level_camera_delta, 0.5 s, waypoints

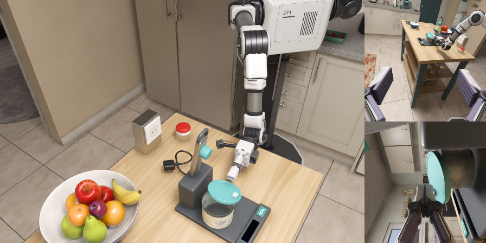R 130 755 650, -47 -3 -88, -2 100 -2, 0. L 908 516 1013, -83 14 -54, -56 -16 81, 96. Camera 868, -2 63 77, 100 4 0

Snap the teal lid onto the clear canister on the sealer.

R511496521500500499500 L500500500500500500500
